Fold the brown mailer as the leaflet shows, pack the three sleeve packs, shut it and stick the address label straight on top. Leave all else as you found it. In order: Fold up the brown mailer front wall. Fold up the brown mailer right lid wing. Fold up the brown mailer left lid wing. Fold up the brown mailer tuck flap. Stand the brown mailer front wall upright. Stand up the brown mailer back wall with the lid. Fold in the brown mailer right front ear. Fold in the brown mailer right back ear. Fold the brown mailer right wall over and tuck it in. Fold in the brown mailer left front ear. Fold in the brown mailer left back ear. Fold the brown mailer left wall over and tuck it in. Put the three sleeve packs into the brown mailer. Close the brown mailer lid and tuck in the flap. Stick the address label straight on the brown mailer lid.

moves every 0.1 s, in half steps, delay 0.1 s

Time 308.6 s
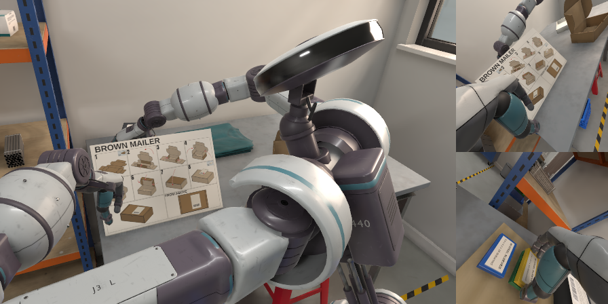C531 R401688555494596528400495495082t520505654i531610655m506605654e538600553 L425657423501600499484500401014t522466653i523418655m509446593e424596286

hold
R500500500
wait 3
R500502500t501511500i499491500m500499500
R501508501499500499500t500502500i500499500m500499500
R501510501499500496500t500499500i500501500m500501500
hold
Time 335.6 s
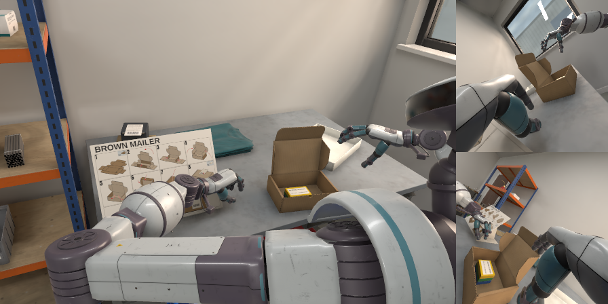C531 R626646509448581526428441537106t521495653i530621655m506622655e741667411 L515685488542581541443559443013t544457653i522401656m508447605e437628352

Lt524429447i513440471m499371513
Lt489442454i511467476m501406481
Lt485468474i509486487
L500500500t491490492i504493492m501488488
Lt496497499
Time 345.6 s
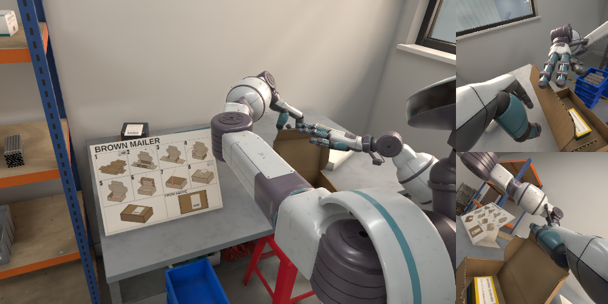C531 R593654512447580527428441537036t573628592i538677619m507691624e719678425 L571651537507595470403501478024t522473653i522412655m508446593e507604446

Rm499498503
Rm499497504
R500502500
R503506486m500496505 L503500492
R507514468 L503498482
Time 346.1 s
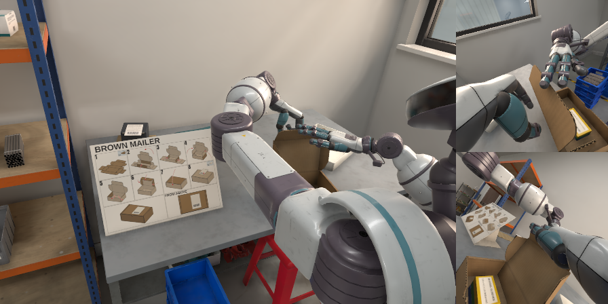C531 R593655511447580527428440536036t573628592i538677619m506691624e719678424 L570651537507595470403500478024t522473653i522412655m508446593e507604446

R510518455m500496505 L504496474
R512520451m500496504 L506496472
R512526453e521510462 L508496473
R509532459 L506498472
R509538461 L506498472
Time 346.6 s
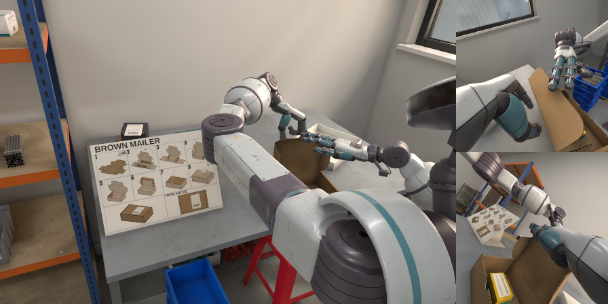C531 R596659501447580528428440536036t573628592i538677619m506690626e725680416 L572650531507595470403500478024t522473653i522412655m508446593e500605443

R509540463m500497504 L504498474
R509544465 L506496474e477494488
R507544468 L506496474
R506548472m500495506 L506500470500500500500
R506550476 L507504468
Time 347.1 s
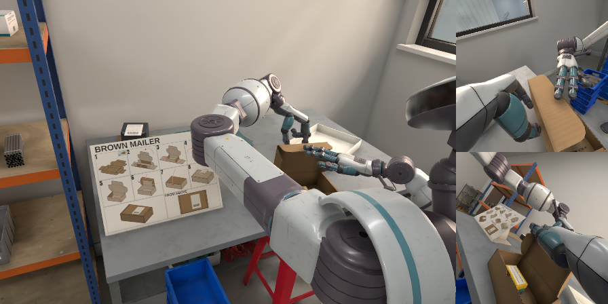C531 R598669491447580528429440536036t573628592i538677619m507691624e731683403 L574649523507595470403500478024t522473653i522412655m508446593e492604438

R504548478m499495506 L507508466502500500500
R504546480 L509510467504500500500
R506544478 L507514464506500500500e468500479
R506544476 L509516463506500500500i500500499
R506544474 L509520463506500500500
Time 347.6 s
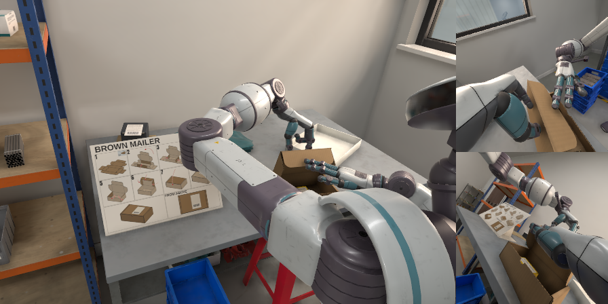C531 R599680485446580528429440536036t573628592i538677619m507690625e734684395 L576652514506596474403500477024t521473653i522411655m508446593e484605433

R506546472m498496504 L509526461506500500500
R504546476 L507528464506500502500
R504546480m497496503 L507528466506500500500i499499500
R503534488m497497503e499508482 L504522478504500500500
R500520496m496497503
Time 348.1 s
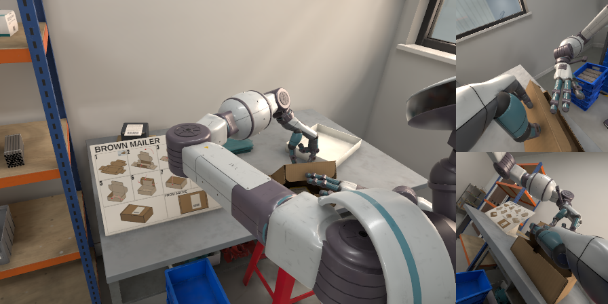C531 R601689479446580528429439536035t573628592i538677619m508689627e737684388 L578657506505598479403500477024t521473653i522411654m508446593e478607429

Rm496496504
Rm496497504 L500502502
Rm495497504 Le500494500
Lt501501500i500500501
Rm495498502
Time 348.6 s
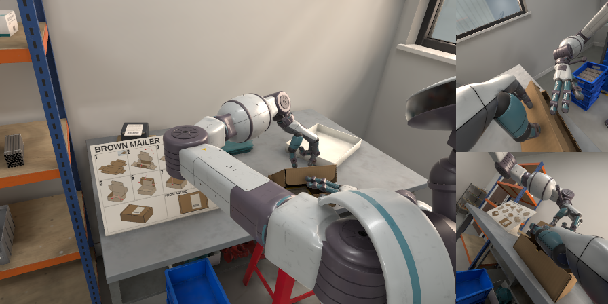C531 R601691478446580528429440535035t573628592i538677619m507689627e737685387 L578658505505598480403500477024t521473653i522411654m508446593e477607428

hold
R500510498 L500508494500502500500
R499516490m495498501 L501516484502502500500
R499522486 L502522480
R501524488 L501520482504500502500
